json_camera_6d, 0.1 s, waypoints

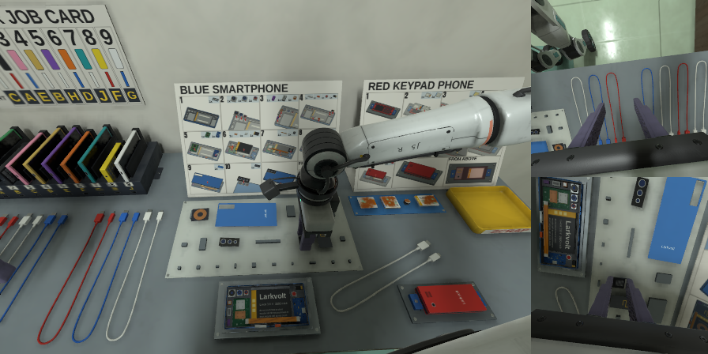R 90 142 548, 1 69 73, -4 -73 69, 27. L -437 147 360, 0 69 72, -100 5 -4, 60. Base. Camera 528, 0 -69 -73
{"right": {"position": [0.090, 0.142, 0.548], "rotation": [-0.999, 0.036, -0.025, -0.043, -0.725, 0.687], "gripper": 0.027}, "left": {"position": [-0.437, 0.147, 0.360], "rotation": [0.063, 0.723, -0.688, -0.998, 0.047, -0.042], "gripper": 0.060}, "base": [0.000, 0.000, 0.000]}

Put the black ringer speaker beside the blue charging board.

{"right": {"position": [0.077, 0.189, 0.492], "rotation": [-0.999, 0.036, -0.025, -0.043, -0.725, 0.687], "gripper": 0.025}, "left": {"position": [-0.437, 0.147, 0.361], "rotation": [0.064, 0.724, -0.686, -0.998, 0.049, -0.042], "gripper": 0.060}, "base": [-0.001, 0.000, 0.000]}
